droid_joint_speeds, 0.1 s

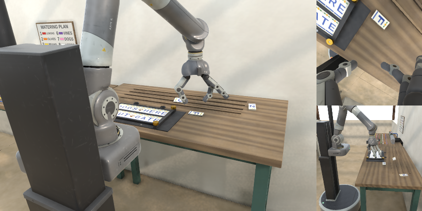R joints 3 13 -21 116 -11 62 11, 481 -167 1000, 0 0 -100, 58 -82 0, 64, tips 0 -45 170, 30 125 157, 0 43 172, -30 125 157. Torso joints 732. Base. Camera -440 -504 1382, 80 46 -38, 47 -88 -6

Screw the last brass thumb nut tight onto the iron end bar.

done
